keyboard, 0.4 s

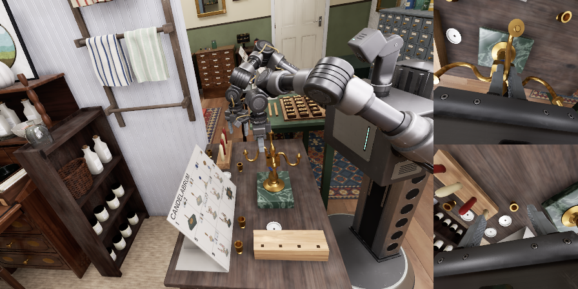R 25 577 1057, 0 100 0, 85 0 -53, 76. L 105 533 814, 4 100 -1, 14 0 99, 11. Base. Camera 780, -8 51 85, 99 15 0

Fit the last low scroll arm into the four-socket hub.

L> d3 f2 w1 x11
